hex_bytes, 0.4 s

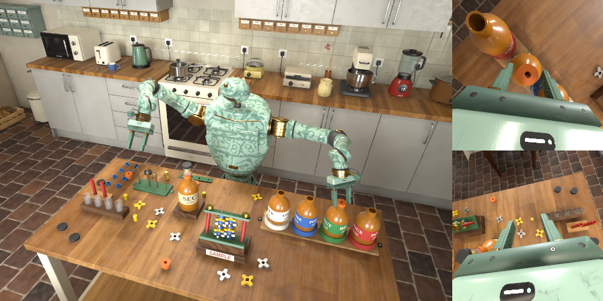R -394 744 1161, -19 73 -65, -97 -2 26, 54. L 519 894 984, 13 92 -37, -95 1 -31, 58. Base. Camera 1106, 1 54 84, 100 -2 0

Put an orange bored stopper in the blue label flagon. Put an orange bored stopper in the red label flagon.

600A686527CA6A885682F8B382E5EC7F27FF81979A800800800
